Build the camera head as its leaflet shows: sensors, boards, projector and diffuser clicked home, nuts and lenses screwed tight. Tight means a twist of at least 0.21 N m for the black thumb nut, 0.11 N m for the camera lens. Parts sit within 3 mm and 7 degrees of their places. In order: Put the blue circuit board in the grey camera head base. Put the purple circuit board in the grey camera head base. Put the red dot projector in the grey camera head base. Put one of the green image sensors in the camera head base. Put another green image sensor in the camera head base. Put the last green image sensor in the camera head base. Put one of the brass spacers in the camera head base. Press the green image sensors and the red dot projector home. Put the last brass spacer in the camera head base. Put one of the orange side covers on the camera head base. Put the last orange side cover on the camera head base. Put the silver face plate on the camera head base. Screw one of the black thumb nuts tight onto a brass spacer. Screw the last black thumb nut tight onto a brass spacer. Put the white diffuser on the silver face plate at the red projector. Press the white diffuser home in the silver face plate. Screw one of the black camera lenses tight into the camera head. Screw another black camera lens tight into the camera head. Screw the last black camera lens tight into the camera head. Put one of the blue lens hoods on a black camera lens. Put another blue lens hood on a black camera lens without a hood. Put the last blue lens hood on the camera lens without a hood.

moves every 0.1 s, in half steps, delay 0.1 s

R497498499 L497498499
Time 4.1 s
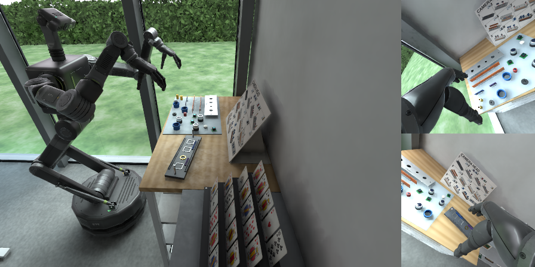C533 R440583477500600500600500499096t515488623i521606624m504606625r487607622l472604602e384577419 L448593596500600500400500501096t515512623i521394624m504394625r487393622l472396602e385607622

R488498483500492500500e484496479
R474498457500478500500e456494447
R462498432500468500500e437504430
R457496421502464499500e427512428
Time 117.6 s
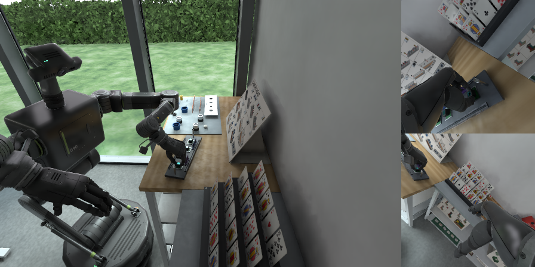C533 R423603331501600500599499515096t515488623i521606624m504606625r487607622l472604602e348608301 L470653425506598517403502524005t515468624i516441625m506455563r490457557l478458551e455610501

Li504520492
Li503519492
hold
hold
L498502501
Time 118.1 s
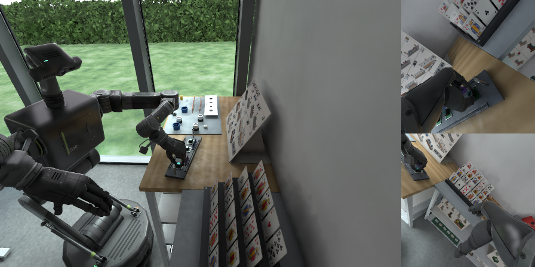C533 R423604331501600500599499515096t515488623i521606624m504606625r487607622l472604602e349608301 L470653425506598517403502524005t516468624i517441625m506455563r490457556l478458551e455610501

L498498501
L498496501
L498494501
hold
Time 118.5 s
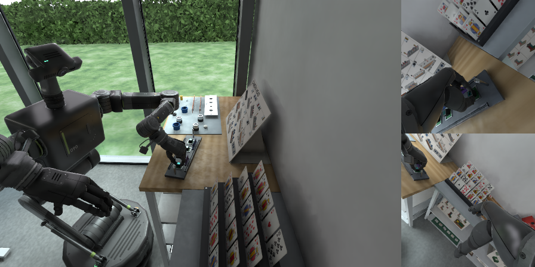C533 R423604331501600500599499515096t515488623i521606624m504606625r487607622l472604602e349608301 L470653425506598517403501524005t516468624i518441625m506455563r490457556l478458551e455610501

hold
L497498499t501490497i500510497
Lt499500500i500501500
Lt500501500i500499500
Lt501501500i501499500
Lt501502500i501498500
L499494503t501502500
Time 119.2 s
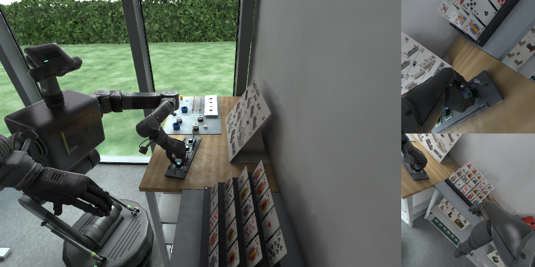C533 R423604331501600500599499515096t515488623i521606624m504606625r487607622l472604602e348608301 L470653424506598517403502524009t516471624i518438626m506455563r490457556l478458551e455610501

L499468503t500505500i499494499m500501504r500501502l500501501
L499440503t499503500i498494499m500500506r500503504l501503503
L499426503m500500506r500502506l501502505e503450497
L499432503i498498500m500500506r500501504e501436497
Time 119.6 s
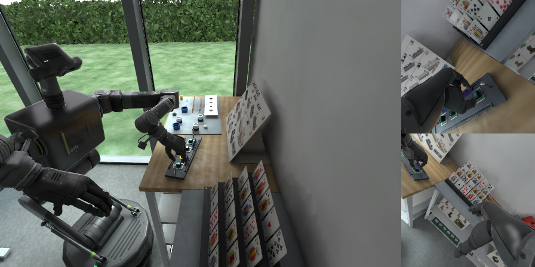C533 R423604331501600500599499515096t515488623i521606624m504606625r487607622l472604602e348608301 L470644424506598517403502524016t516475624i516432625m506455569r490460560l479461554e456605500

L499454503m500500502l500500502e499450503
Lm500500502r500500502l500500502
Lm500500502
Lr500500502l500500502
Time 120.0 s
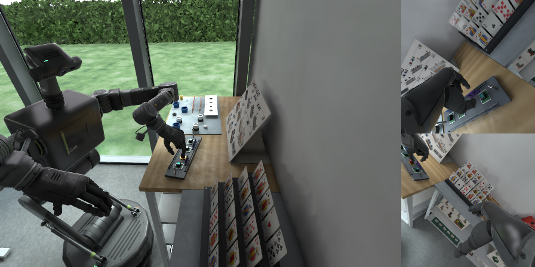C533 R423604331501600500599499515096t515488623i521606624m504606625r487607622l472604602e348608301 L470638424506598517403502524016t515475624i515431625m506456572r490460564l478461558e456599501

Lr500500502l500500502
Lt500501501i500499501m500500502
Lt499508502i500490502m499500512
Lt499522502i503478502m498486535
Lt500531499i506470499m499458547
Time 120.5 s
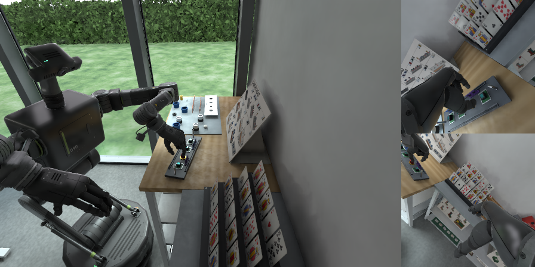C533 R423604331501600500599499515096t515488623i521606624m504606625r487607622l472604602e348608301 L470638424506598517403502524025t515480626i515424627m506457582r490460566l478461559e456599501

Lt501528496i504477497m500446536
Li506486497m502454515
Lt500507498m502475501
Lm501490499
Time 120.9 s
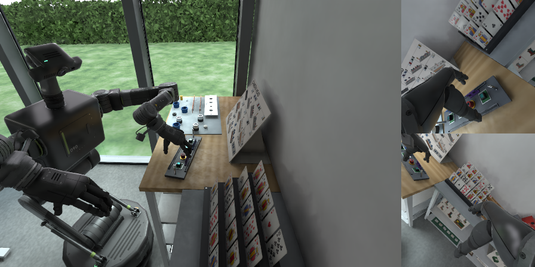C533 R423604331501600500599499515096t515488623i521606624m504606625r487607622l472604602e348608301 L470638424506598517403502524096t515511623i522397625m506400626r490460566l478461559e456599501

hold
Lt500495501i500501500m500501500
L496494526498496501500t500488501i500507501m500508500
L494488555498492501500t500484501i500512501m500512500e489490549
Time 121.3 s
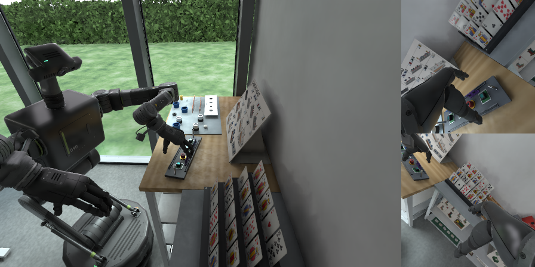C533 R423604331501600500599499515096t515488623i521606624m504606625r487607622l472604602e348608301 L470638425506598517403502524096t515509624i524396625m506395625r490460566l478461559e455599502

L490488590498488501500t500487500i500513500m500512500e477476581
L488494609496486502500t500487500i500511500m500512500e466480599
L487498620496484500500t500486500i500511500m500512500e455496608
L487502620496482502500t500486500i500512500m500512500e448510612
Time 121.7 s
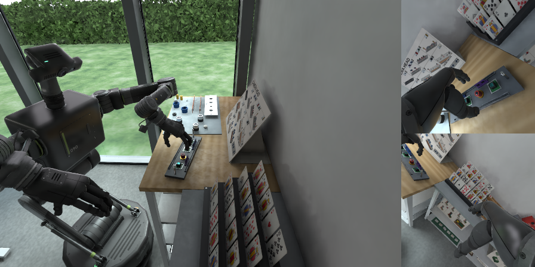C533 R423604331501600500599499515096t515488623i521606624m504606625r487607622l472604602e349608301 L468637442504599515401501516064t515491624i524412625m506411625r490460566l478461559e449596521

L487500620498482501500t500489500i500511500m500512500e438510610
L487500620498484501500t500498500i500510500m500511500
L487500620498484501500t500499500i500505500m500505500
L488500618498482501500t500501500i500501500m500501500
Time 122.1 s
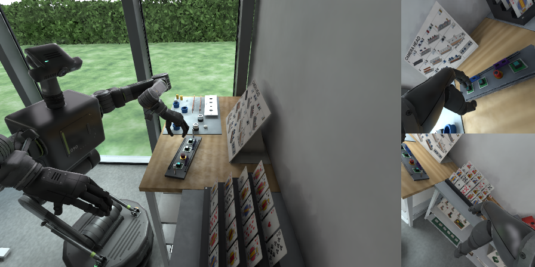C533 R423603331501600500599499515096t515488623i521606624m504606625r487607622l472604602e349608301 L466637466502599513400502504039t515480624i524426626m506426625r490460566l478461559e435598543

L488500618498482501500t500491499i500504499m500503499r500500499l501500499
L486500619498484501500t500498500i500502500m500502500r500500501l501500500
L487500620498484501500t500495499i500504499m500503499r499500500
L485500621497484499500t500502500i500499500m500500501r500500501
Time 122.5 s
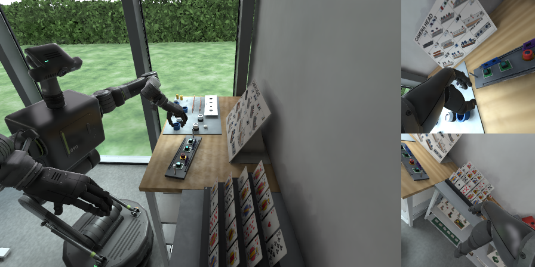C533 R423604331501600500599499515096t515488623i521606624m504606625r487607622l472604602e349608301 L464638490500599512400501492032t515476624i524429625m506429625r490460566l479461559e413601560

L486500619497482499500
L486500619497482499500t500503501
L489500620498482501500
L487500620497484499500e388514514
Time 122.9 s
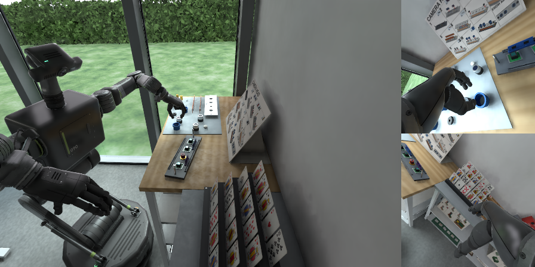C533 R423603331501600500599499515096t515488623i521606624m504606625r487607622l472604602e349608301 L461638514499600509402501480034t515477624i524429625m506428626r490460566l479461559e388603568

L489500620497484499500e400514506
L488500618497484499500e410514501
L487502616497484499500e423510495
L487504616497482499500e431508494
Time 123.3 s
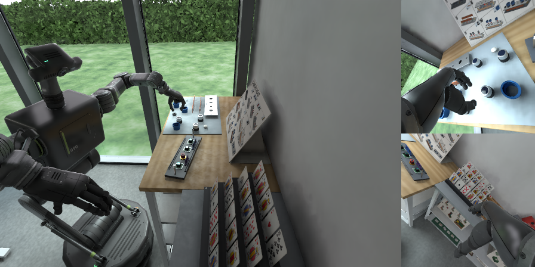C533 R423603331501600500599499515096t515488623i521606624m504606625r487607622l472604602e349608301 L459638538498600507405501469034t515478625i524428625m506428626r490460566l479461559e369606569

L488504618497482499500e444508493
L488502618497484499500e453508493
L487504616497484499500e466506493
L488504618499482498500e478506495
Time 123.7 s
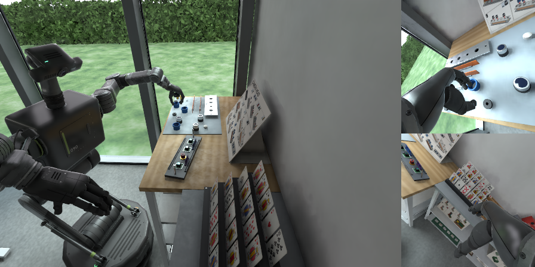C533 R423603331501600500599499515096t515488623i521606624m504606625r487607622l472604602e349608301 L457640562498600504409500459034t515478625i524428625m506428626r490460566l479461559e359607567

L488504618499482498500e483504497
L488504618499484498500e490504498
L487504616499484498500e500502500
L488504618499482498500e507502501
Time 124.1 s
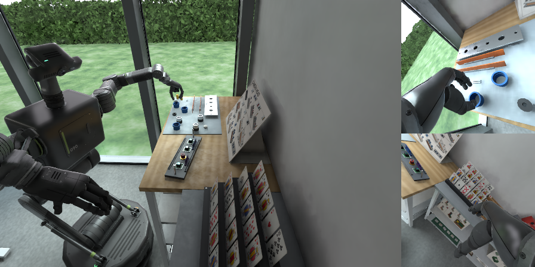C533 R423603331501600500599499515096t515488623i521606624m504606625r487607622l472604602e349608301 L455641585499600502414500448034t515478625i524428625m506429626r490460566l479461559e357608567

L488502618499482498500e517502503
L489504615499484498500
L490506603499486498500
L492512585499488498500
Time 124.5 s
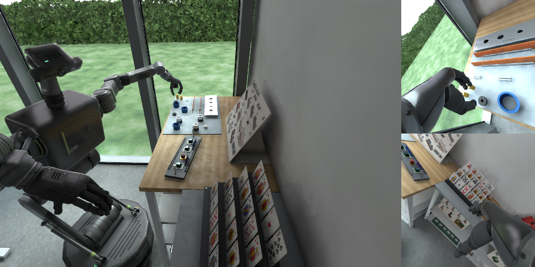C533 R423603331501600500599499515096t515488623i521606624m504606625r487607622l472604602e349609301 L452642609500600500421500439034t515478625i524428625m506429626r490460566l479461559e362608568

L494512553500490500500
L497506523502496499500
hold
L501496497502500499500
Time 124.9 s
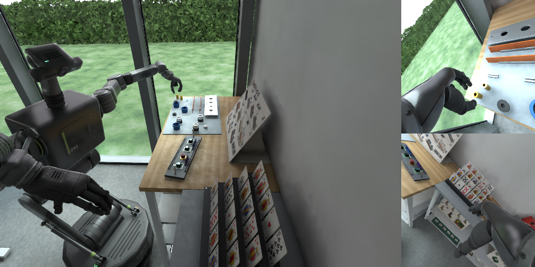C533 R423603331501600500599499515096t515488623i521606624m504606625r487607622l472604602e349609301 L451644619500600499424500435034t515478625i524428625m506429626r490460566l479461559e364608568

hold
hold
L501498497
hold
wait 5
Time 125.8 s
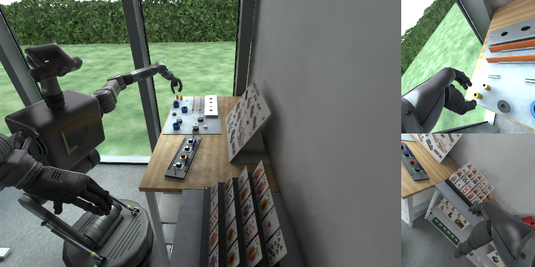C533 R423603331501600500599499515096t515488623i521606624m504606625r487607622l472604602e349608301 L452644619500600500424500435034t515478625i524428625m506429626r490460566l479461559e364608568

L502496495
hold
hold
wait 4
L500518496
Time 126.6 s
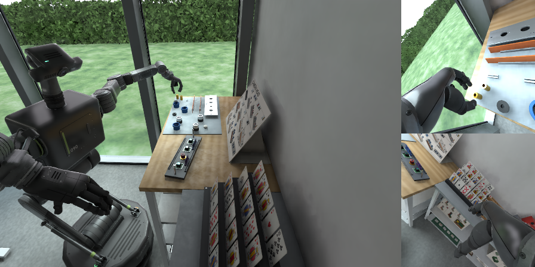C533 R423603331501600500599499515096t515488623i521606624m504606625r487607622l472604602e349608301 L452644619500600500424500435034t515478625i524428625m506429626r490460566l479461559e364608568

L500538496
L498544496
L499538498
L499530498
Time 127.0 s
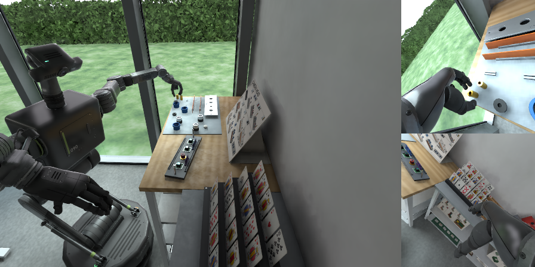C533 R423603331501600500599499515096t515488623i521606624m504606625r487607622l472604602e349609301 L452652618500600500424500435034t515478625i524428625m506429626r490460566l479461559e363609568

L501522497
L501512497
hold
hold
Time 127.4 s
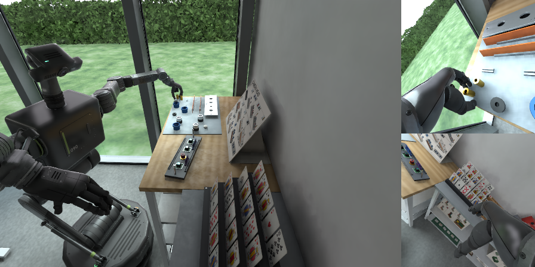C533 R423603331501600500599499515096t515488623i521606624m504606625r487607622l472604602e349608301 L452656618500600500424500435034t515478625i524428625m506429626r490460566l479461559e363610568

hold
Lt500494500i500504501m500506500
hold
Lt500494500i500505500m500506500
L499498498t500495500i500507500m500506500
Lt500495500i500507500m500506500
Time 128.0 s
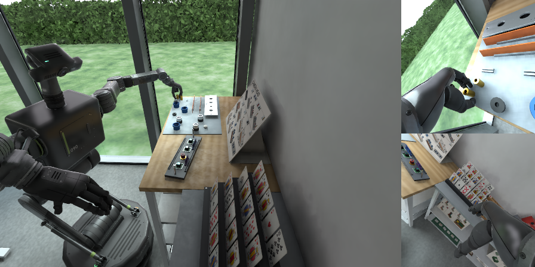C533 R423603331501600500599499515096t515488623i521606624m504606625r487607622l472604602e349608301 L452656618500600500424500435022t515472625i524433626m506435626r490460566l479461559e363610568

Lt500495500i500506500m500506500
Lt500495499i500507499m500506499
Lt500499499m500502499
Lt500491497m500504497r500500499l500500499
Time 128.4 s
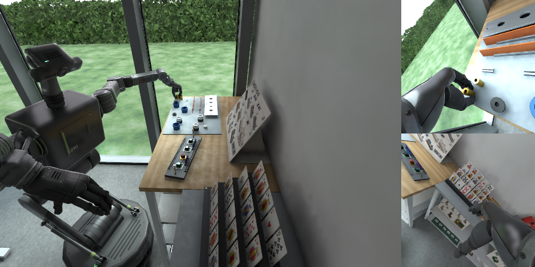C533 R423603331501600500599499515096t515488623i521606624m504606625r487607622l472604602e349608301 L452656618500600500424500435012t515468625i524441626m506441626r490460566l479461559e363610568

L501494497t501482494i498506497m499507496r500500497l500500498
L501482497l501500497e503502501
L501464497t502485495i498507497r500500497e503498501
L499446498r500500497l501500497e505494502
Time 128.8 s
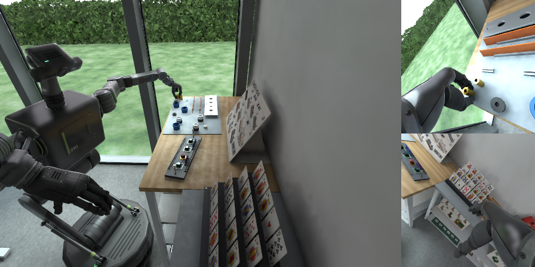C533 R423603331501600500599499515096t515488623i521606624m504606625r487607622l472604602e348608301 L452654618500600500424500435010t515465624i524440625m506442625r490460563l479461557e363610568

L499436498i499509497
L501444497r500500497l500500498
L501468497t501485495l500500498
Li498510497m500507497r499500497l500500498
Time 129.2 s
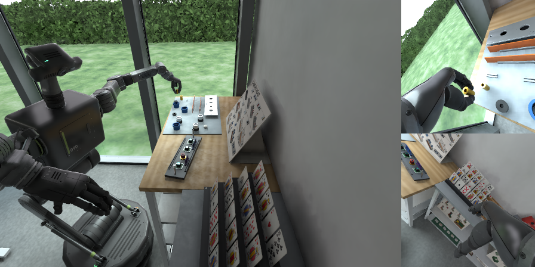C533 R423603331501600500599499515096t515488623i521606624m504606625r487607622l472604602e349608301 L452644618500600500424500435009t516465624i524440625m506442625r491460560l479461554e364608568

Ll500499498
Lt501484495r500499498
Ll500499499
Rt517509502i501507497m500503500r500501500 Lr500499499l500499499
Rt548539497i502520490m500516497r499508497l499502499 Lt501484494r499499499
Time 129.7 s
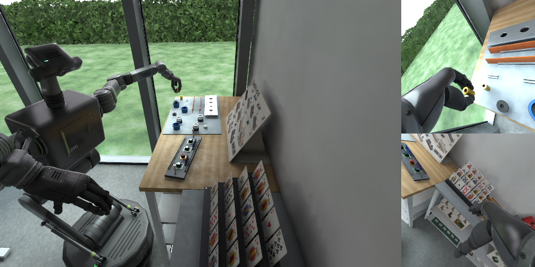C533 R423603331501600500599499515096t516488623i521606624m504606625r487607622l472604602e349608301 L452643618500600500424500435009t516465624i524441626m506442625r490459557l479460552e364608568

Rt558569479i504529482m500529491r498521491l496506496 Li498510496l500499499
Rt536587459i505530476m500537482r497525486l492512490
Rt497577456m500529481r496526482l491514488 Lr500498499
Rt480547472l492513487
